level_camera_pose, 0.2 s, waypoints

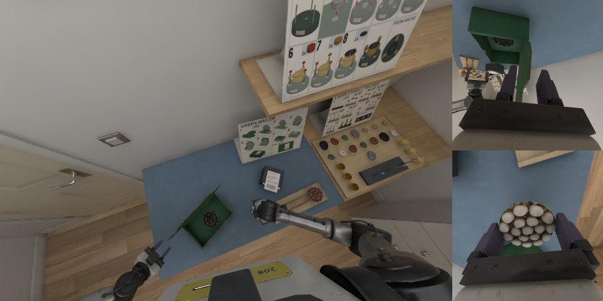R 178 858 -9, 0 100 0, 34 0 -94, 89. L -277 774 -159, 34 78 53, -77 -9 63, 36. Base. Head -12 69. Camera 974, 0 93 36, 100 0 0
R544715248500600500534500406089 L431693210534578553423491563036 B500500500 E500500

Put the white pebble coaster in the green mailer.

R530715245500600500533500406076
